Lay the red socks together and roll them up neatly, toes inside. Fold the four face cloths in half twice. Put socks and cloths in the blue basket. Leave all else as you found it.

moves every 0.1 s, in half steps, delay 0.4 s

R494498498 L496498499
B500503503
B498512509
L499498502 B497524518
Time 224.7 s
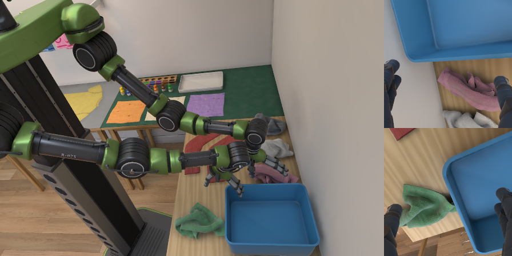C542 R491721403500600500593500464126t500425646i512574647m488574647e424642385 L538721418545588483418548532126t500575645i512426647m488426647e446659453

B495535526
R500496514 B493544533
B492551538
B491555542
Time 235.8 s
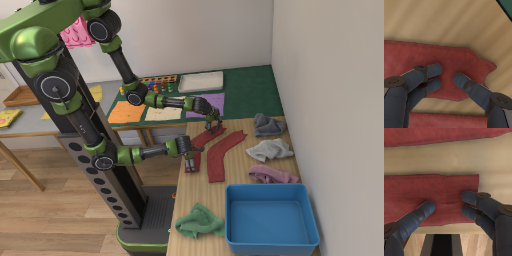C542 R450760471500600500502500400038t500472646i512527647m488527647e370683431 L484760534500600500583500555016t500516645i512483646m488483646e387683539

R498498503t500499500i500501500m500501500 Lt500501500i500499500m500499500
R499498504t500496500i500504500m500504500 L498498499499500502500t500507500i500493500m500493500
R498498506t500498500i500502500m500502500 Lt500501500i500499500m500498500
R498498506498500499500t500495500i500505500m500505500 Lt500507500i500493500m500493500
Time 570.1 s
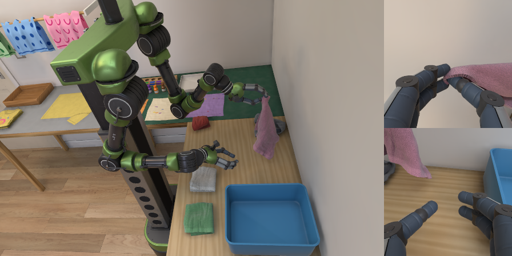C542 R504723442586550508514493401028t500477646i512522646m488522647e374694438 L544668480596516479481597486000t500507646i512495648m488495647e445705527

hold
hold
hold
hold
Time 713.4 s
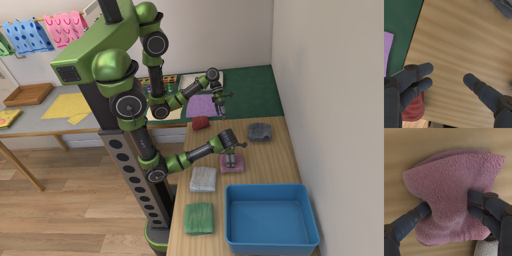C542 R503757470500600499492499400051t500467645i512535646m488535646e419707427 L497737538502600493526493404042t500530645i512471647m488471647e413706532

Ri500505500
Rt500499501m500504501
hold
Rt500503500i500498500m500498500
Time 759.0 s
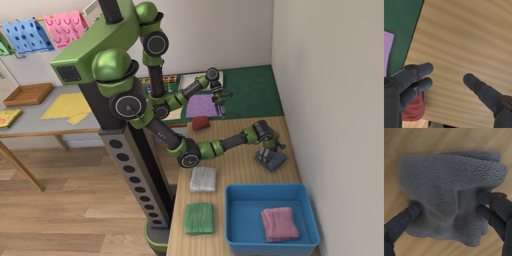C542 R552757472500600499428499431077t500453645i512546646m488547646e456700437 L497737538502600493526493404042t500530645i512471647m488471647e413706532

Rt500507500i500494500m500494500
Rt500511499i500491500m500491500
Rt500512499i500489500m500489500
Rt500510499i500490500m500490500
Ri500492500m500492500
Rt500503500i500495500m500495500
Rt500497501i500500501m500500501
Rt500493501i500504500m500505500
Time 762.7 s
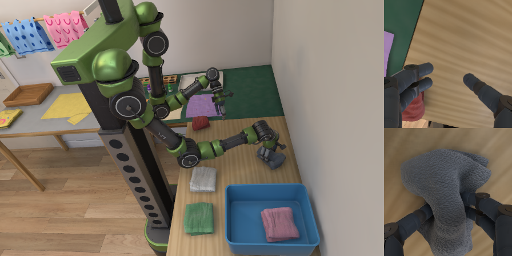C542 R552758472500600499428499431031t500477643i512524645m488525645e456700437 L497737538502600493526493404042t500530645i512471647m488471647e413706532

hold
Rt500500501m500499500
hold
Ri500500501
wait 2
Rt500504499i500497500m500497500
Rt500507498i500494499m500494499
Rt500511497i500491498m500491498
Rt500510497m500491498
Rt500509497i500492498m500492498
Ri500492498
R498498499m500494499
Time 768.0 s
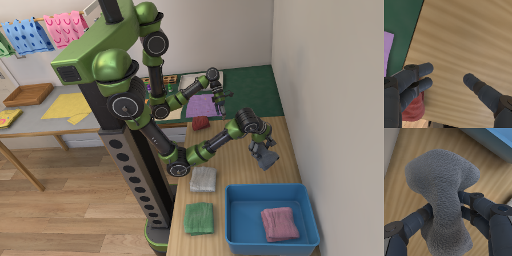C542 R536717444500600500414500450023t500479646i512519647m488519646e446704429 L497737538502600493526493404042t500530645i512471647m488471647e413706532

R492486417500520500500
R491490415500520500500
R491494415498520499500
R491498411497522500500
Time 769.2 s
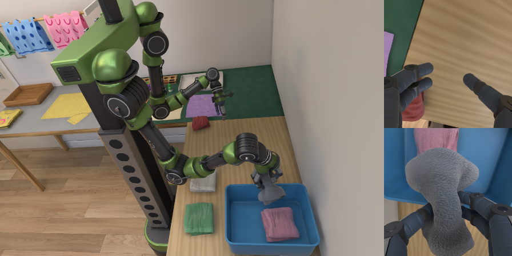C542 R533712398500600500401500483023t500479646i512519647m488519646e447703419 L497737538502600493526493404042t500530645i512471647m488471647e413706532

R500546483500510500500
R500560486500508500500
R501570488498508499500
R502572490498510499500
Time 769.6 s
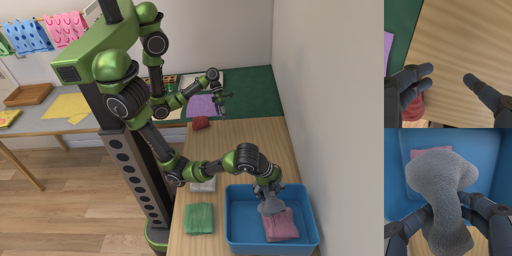C542 R532714387500600500400500497023t500479646i512519647m488519646e446703416 L497737538502600493526493404042t500530645i512471647m488471647e413706532

R505566493498510499500
R505560496500508500500
R508546499
R513536499
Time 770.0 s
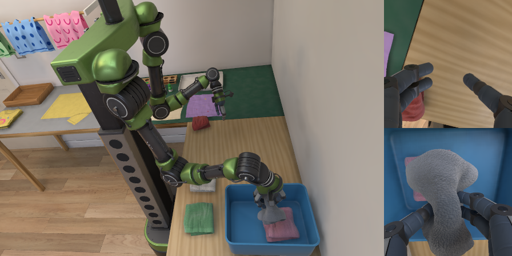C542 R532724384500600500400500502023t500479646i512519647m488519646e443704417 L497737538502600493526493404042t500530645i512471647m488471647e413706532

R517528500
R520524499
R523522499
R521520498
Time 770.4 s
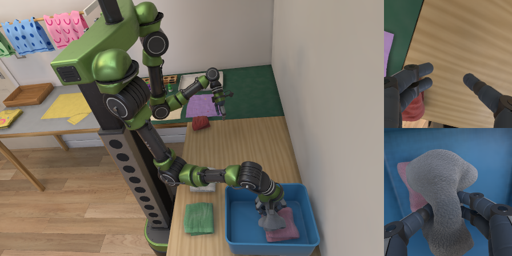C542 R533735383500600500400500507023t500479646i512519647m488519646e441705419 L497737538502600493526493404042t500530645i512471647m488471647e413706532

R521522498
R518520498
R517520500
R517520500
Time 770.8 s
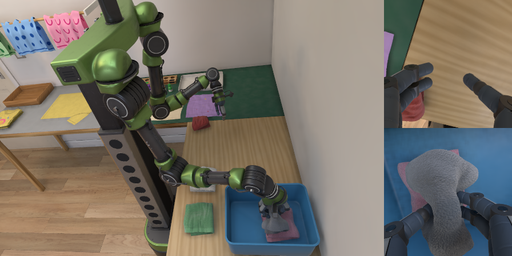C542 R537740383500600500400500507023t500479646i512519647m488519646e443704418 L497737538502600493526493404042t500530645i512471647m488471647e413706532

R514520500
R513518499
R510518500
R510518500
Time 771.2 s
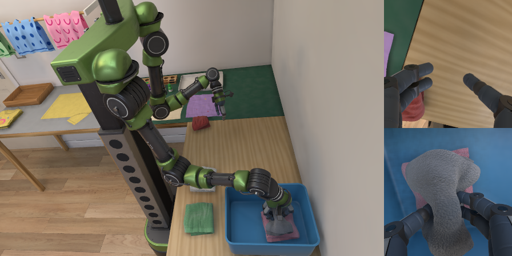C542 R541744383500600500400500507023t500479646i512519647m488519646e445704417 L497737538502600493526493404042t500530645i512471647m488471647e413706532

R507518500
R504516501
hold
hold
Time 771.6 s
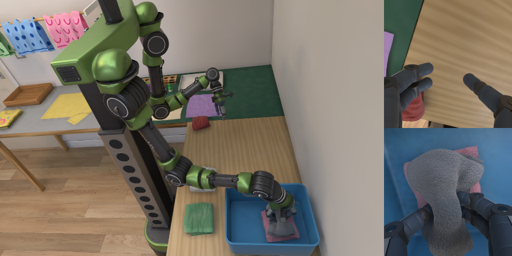C542 R543748382500600500400500507023t500479646i512519647m488519646e447703417 L497737538502600493526493404042t500530645i512471647m488471647e413706532

hold
hold
hold
hold
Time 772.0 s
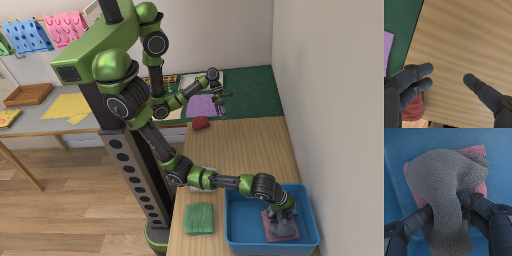C542 R544751382500600500400500507023t500479646i512519647m488519646e448703417 L497737538502600493526493404042t500530645i512471647m488471647e413706532

R500504500
R500506500t500499500i500501500m500501501
Rt500497500i500504500m500504501
Rt500496500i500505500m500505501
R497502500t500496500i500505500m500505500
Ri500505500m500504500
hold
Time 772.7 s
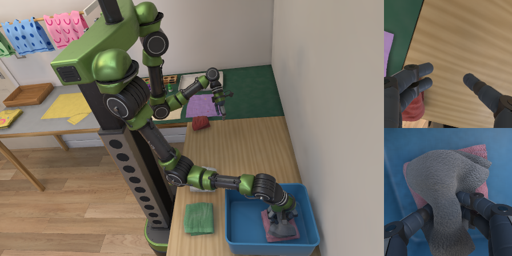C542 R545751382500600500400500507025t500478646i512520647m488520647e448703417 L497737538502600493526493404042t500530645i512471647m488471647e413706532

Rt500496499i500506500m500505499
Ri500506500m500505499
Rt500496499i500506500
Rt500498500
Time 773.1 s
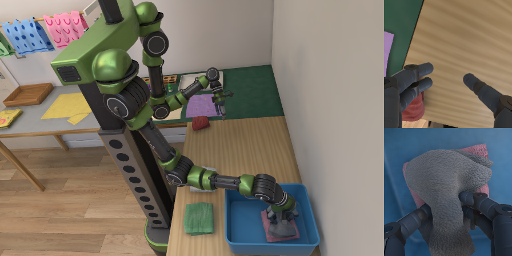C542 R545752382500600500400500507033t500474646i512524646m488525647e448703417 L497737538502600493526493404042t500530645i512471647m488471647e413706532

Rt500502500i500499500m500499500
Rt500508499i500494500m500494500
Rt500512498i500491499m500491499
hold
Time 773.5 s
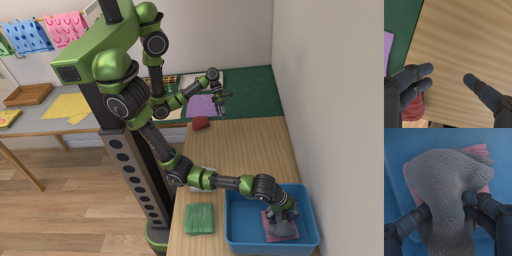C542 R545752382500600500400500507041t500470645i512528646m488529646e447703417 L497737538502600493526493404042t500530645i512471647m488471647e413706532

R500498500i500494499m500494499
Rt500501500i500498500m500498500
Rt500494501i500504501m500504501
Rt500490502i500508501m500507501
Rt500491502i500508501m500507501
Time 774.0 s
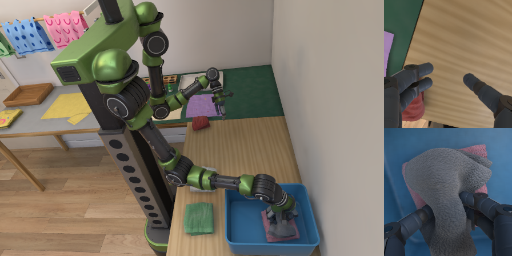C542 R544752382500600500400500507027t500479644i512522646m488523646e447703417 L497737538502600493526493404042t500530645i512471647m488471647e413706532

R499500502t500493501i500507501
Rt500497500i500506500
Rt500499500m500501500
Rt500498500i500507500m500503500
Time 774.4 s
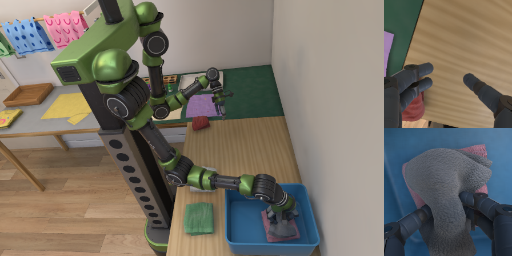C542 R545752382500600500400500507033t500475645i512524646m488525646e448703417 L497737538502600493526493404042t500530645i512471647m488471647e413706532

hold
R500500500t500496500i500508501m500505500
Ri500507501
R500498500i500506501
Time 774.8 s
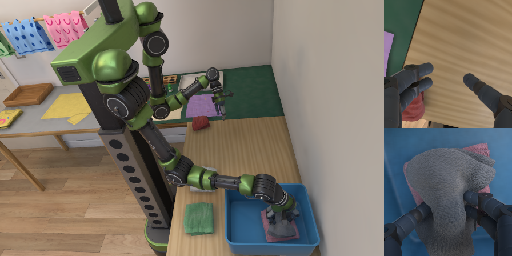C542 R545752382500600500400500507044t500469646i512530646m488529647e448703417 L497737538502600493526493404042t500530645i512471647m488471647e413706532

R500498500m500501500
Rt500497500i500506500m500503500
hold
R500500500t500495500i500507500m500504500
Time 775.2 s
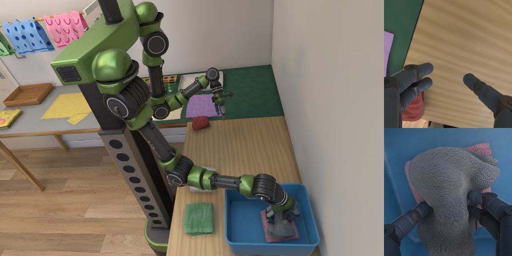C542 R545752382500600500400500507052t500465646i512535647m488534647e448703417 L497737538502600493526493404042t500530645i512471647m488471647e413706532

Ri500506500m500503500
R503500500t500495500i500507500m500504500
Ri500507500m500504500
R503498500t500496500i500507500m500505500
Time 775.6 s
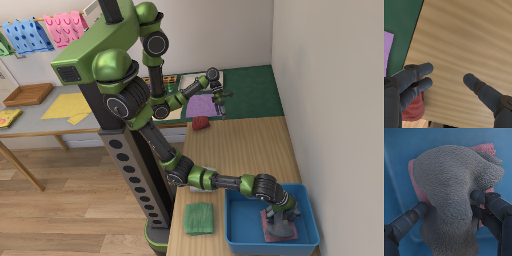C542 R545752382500600500400500507058t500463646i512540647m488537647e448703416 L497737538502600493526493404042t500530645i512471647m488471647e413706532

R503498500t500496500i500506500
R503498500t500495500i500506500m500505500
R503500500t500496500i500506499
R502500501i500504499
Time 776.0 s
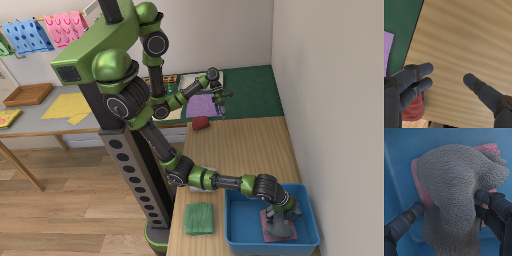C542 R546752382500600500400500507070t500457646i512546647m488542647e449703416 L497737538502600493526493404042t500530645i512471647m488471647e413706532

R502498501
Ri500501500
Ri500500501
Ri500499501
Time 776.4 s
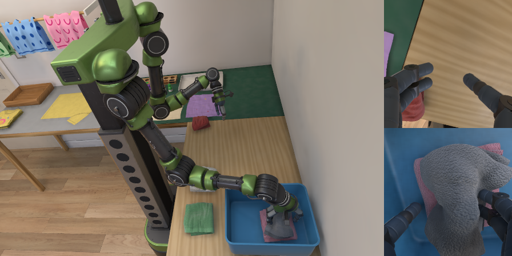C542 R547752382500600500400500507078t500453646i512551646m488546647e449702416 L497737538502600493526493404042t500530645i512471647m488471647e413706532

Ri500498501
R499496502t500501500i500496500m500499500
R497480500t500503500i500498500m500497500
R497462500t500502500i500497500m500499500
R497456500t500502500m500498500
R497460500t500506500i500495500m500495500
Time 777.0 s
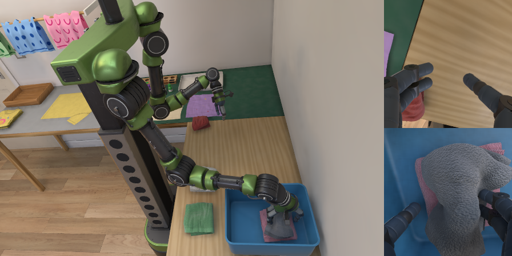C542 R547752382500600500400500507079t500452646i512550647m488547647e450702416 L497737538502600493526493404042t500530645i512471647m488471647e413706532

R494474501t500503500i500495500m500497500
R494484501t500505500i500495500m500495500
R492492501i500495500
R490494500t500505500i500495500m500495500
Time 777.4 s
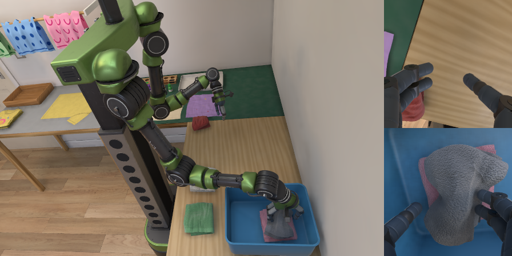C542 R547745382500600500400500507073t500456646i512547647m488544647e450702416 L497737538502600493526493404042t500530645i512471647m488471647e413706532

R487496501t500504500i500495500m500495500
R484496501t500505500i500495500m500495500
R484496501t500505500i500495500m500495500
R484498501t500505500i500495500m500495500
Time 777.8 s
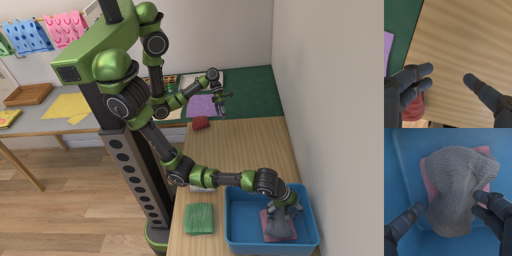C542 R546743382500600500400500507064t500460646i512542647m488540647e450702416 L497737538502600493526493404042t500530645i512471647m488471647e413706532

R486498502t500505500i500495500m500495500
R488498504t500505500i500495500m500495500
R490498500t500505500i500495500m500495500
R492498501i500495500m500495500
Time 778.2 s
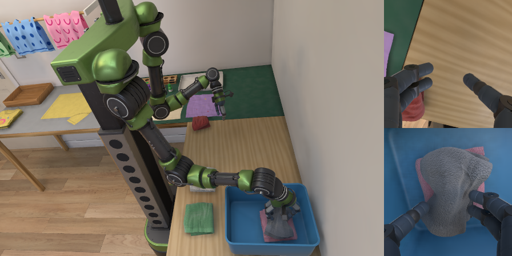C542 R544743382500600500400500507053t500465646i512536647m488534647e448703416 L497737538502600493526493404042t500530645i512471647m488471647e413706532

R494502501i500495500
R494506501t500504499i500497499m500497499
R497514500t500501500i500498500m500499500
R497520500
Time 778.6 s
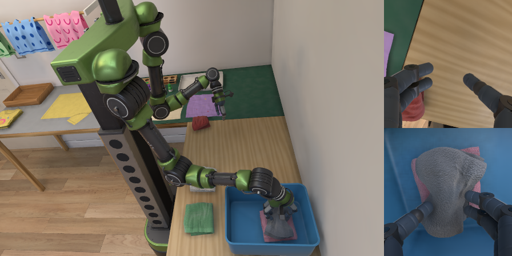C542 R542743383500600500400500507041t500471646i512531647m488529647e446703417 L497737538502600493526493404042t500530645i512471647m488471647e413706532

R497526500
R497532500
R497536500
R497536500
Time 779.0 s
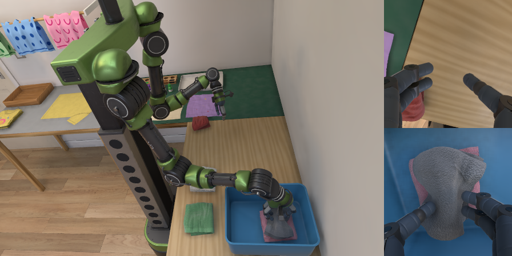C542 R542745383500600500400500507035t500474645i512527646m488526646e446704417 L497737538502600493526493404042t500530645i512471647m488471647e413706532

R497524500
hold
hold
Ri500499500
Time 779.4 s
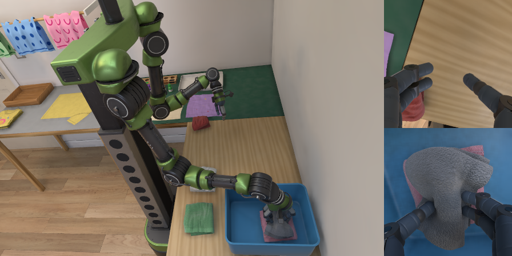C542 R541750383500600500400500507036t500473646i512527647m488526647e445704417 L497737538502600493526493404042t500530645i512471647m488471647e413706532

hold
Rt500499500
Rt500497500i500502500m500503500
R500504500
Rt500497500i500503500m500504500
R503502500t500495500i500505500m500505500
hold
R503502500t500493500i500507501m500506500
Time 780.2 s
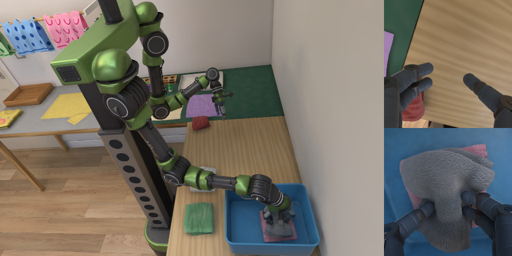C542 R541752383500600500400500507037t500472646i512526646m488526647e445704418 L497737538502600493526493404042t500530645i512471647m488471647e413706532

R503502500t500494500i500507501m500505500
Rt500493500i500509501m500506500
R503500500t500493500i500510500m500506500
R504500501t500493500i500510500m500506500
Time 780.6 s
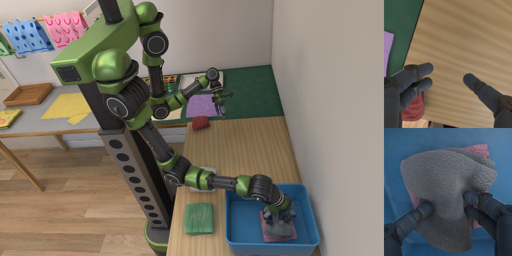C542 R542752382500600500400500507044t500469645i512529646m488531647e445704417 L497737538502600493526493404042t500530645i512471647m488471647e413706532

Rt500493500i500511500m500506500
R504500501m500505500
Rt500495500i500509500m500505500
R504500501t500498500i500505500
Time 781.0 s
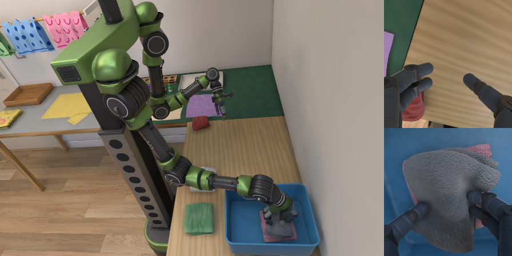C542 R543752382500600500400500507059t500461645i512536646m488538646e446703417 L497737538502600493526493404042t500530645i512471647m488471647e413706532

Rt500503500i500499500m500499500
R504500501t500501500i500500501m500499500
Rt500503500i500497500m500497500
R504498501m500498500
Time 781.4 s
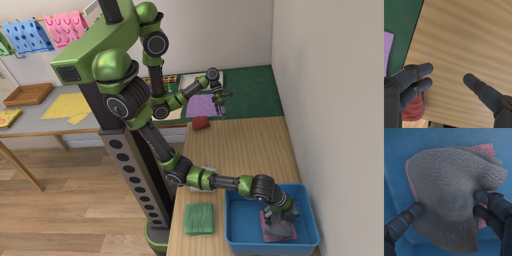C542 R544753382500600500400500507071t500455645i512543646m488543646e447703417 L497737538502600493526493404042t500530645i512471647m488471647e413706532

R503500500t500499500i500499500m500500501
R503500500t500495500i500503500m500503500
R503500500m500504500
Ri500503500
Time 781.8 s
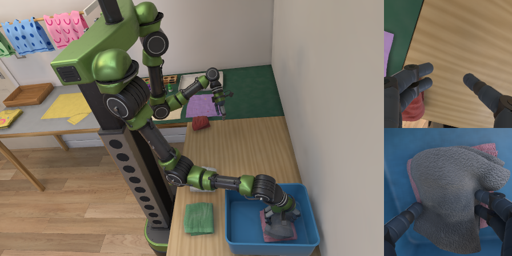C542 R545753382500600500400500507071t500456645i512545646m488544646e448703417 L497737538502600493526493404042t500530645i512471647m488471647e413706532

Ri500503501m500503500
hold
hold
hold
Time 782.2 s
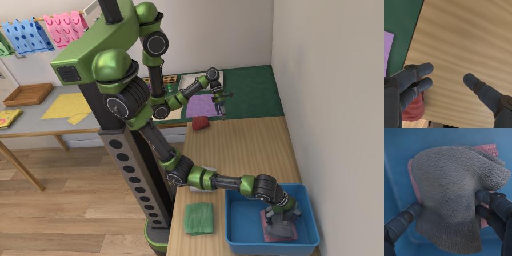C542 R545753382500600500400500507076t500453645i512546646m488546647e448703416 L497737538502600493526493404042t500530645i512471647m488471647e413706532

Rm500499500
R497496500
R497488500
R497478500t500499500i500502500m500501500
R499466502m500501500
R498458499i500502500m500501500
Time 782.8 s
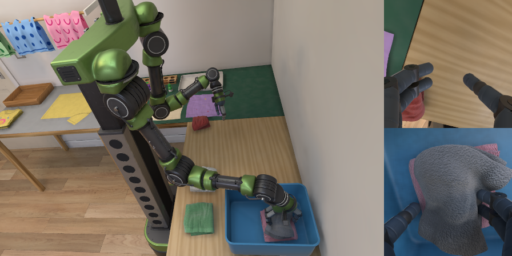C542 R546753382500600500400500507078t500452645i512547647m488548647e448703416 L497737538502600493526493404042t500530645i512471647m488471647e413706532

R498450496m500499500
R496444492i500500499m500499500
R493436485i500499500
R490430479i500499500
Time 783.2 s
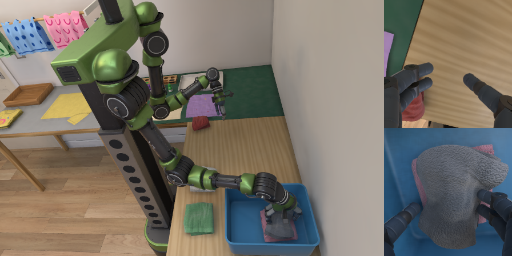C542 R545749382500600500400500507080t500452645i512548647m488548647e448703416 L497737538502600493526493404042t500530645i512471647m488471647e413706532

R488422472
R488426472
R491448482
hold
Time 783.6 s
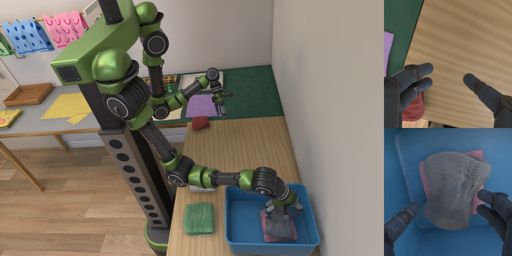C542 R545739381500600500400500507080t500451645i512548647m488548647e450702416 L497737538502600493526493404042t500530645i512471647m488471647e413706532

R497492498
hold
hold
R503504507t500501500
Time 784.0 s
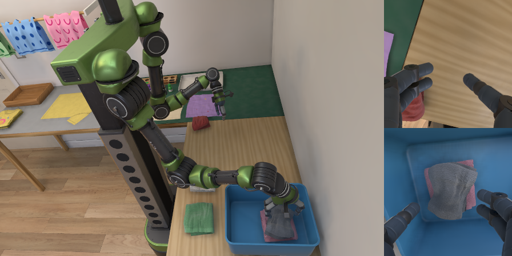C542 R543728376500600500400500507079t500451645i512548647m488548647e452701413 L497737538502600493526493404042t500530645i512471647m488471647e413706532

R506508512t500505500i500497500m500497500
R509514516t500504500
R509514516t500505500i500495500m500495500
R509516516t500505500i500495500m500495500
R509516516t500505500i500495500m500495500
R508518513t500505500i500495500m500495500
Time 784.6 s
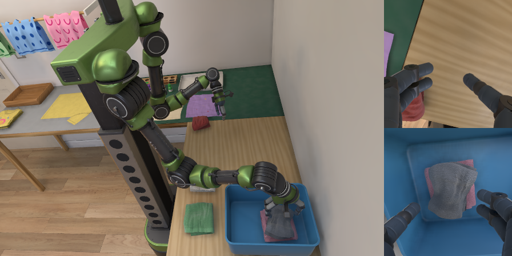C542 R544728377500600500400500507078t500453645i512548647m488547647e452701413 L497737538502600493526493404042t500530645i512471647m488471647e413706532

R508520513t500505500i500495500m500495500
R506520512t500505500i500495500m500495500
R506520512t500505500i500495500m500495500
R506522509t500504500i500495500m500495500
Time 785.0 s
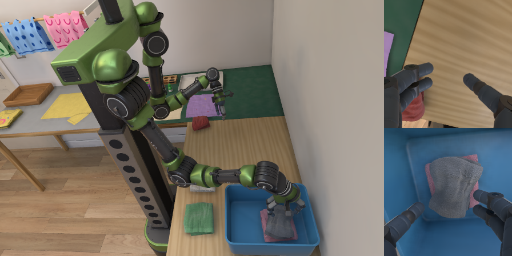C542 R546731380500600500400500507066t500459645i512542647m488542647e453701414 L497737538502600493526493404042t500530645i512471647m488471647e413706532

R504522508t500505500i500495500m500495500
R504522508t500505500i500495500m500495500
R503524507t500505500i500495500m500495500
R503524507t500504500i500495500m500495500
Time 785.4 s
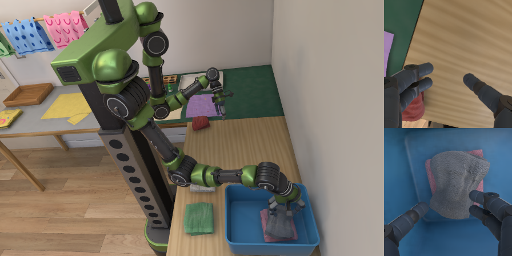C542 R547735382500600500400500507055t500464645i512537647m488536647e452701415 L497737538502600493526493404042t500530645i512471647m488471647e413706532

R502524504t500501500i500498500m500499500
R502528504t500504499i500497499m500497499
R502532504t500501500i500497500m500497500
R500536503t500503500i500497500m500497500
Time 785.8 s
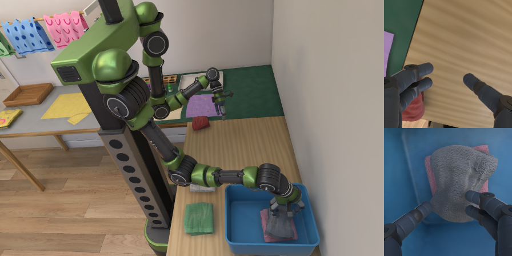C542 R548739383500600500400500507044t500470645i512531647m488531647e452701415 L497737538502600493526493404042t500530645i512471647m488471647e413706532

R500538503t500505499i500495499m500495499
R500532503t500499500i500499500m500499500
R500524503m500501500
R499514502t500497501i500502501m500502501
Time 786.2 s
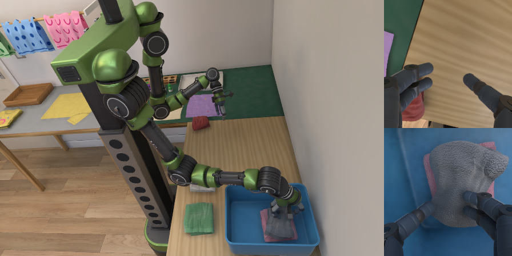C542 R549744384500600500400500507037t500473645i512528646m488527646e452701416 L497737538502600493526493404042t500530645i512471647m488471647e413706532

Rm500502501
R497504500
Ri500501500
Rt500504499i500498500m500498500
